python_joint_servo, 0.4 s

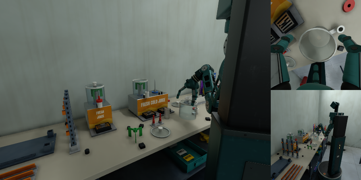R joints -6 22 117 48 -110 139, 462 136 140, 2 13 -99, -25 -96 -14, 139, tips 0 -78 153, 67 39 153, -68 39 152. Torso joints 634. Base. Camera -503 233 452, 92 30 -24, 30 -95 -4
arm.servo_j([-0.104, 0.386, 2.034, 0.833, -1.915, 2.435])
arm.gripper.move(0.139)
arm.move_thumb(0.000, -0.078, 0.153)
arm.move_index(0.067, 0.039, 0.153)
arm.move_middle(-0.068, 0.039, 0.152)
torso.move(0.634)
base.move(0.000, 0.000, 0.000)

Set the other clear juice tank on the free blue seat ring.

arm.servo_j([-0.102, 0.337, 1.987, 0.810, -1.849, 2.359])
arm.move_thumb(0.000, -0.077, 0.153)
arm.move_index(0.067, 0.038, 0.153)
arm.move_middle(-0.068, 0.039, 0.153)
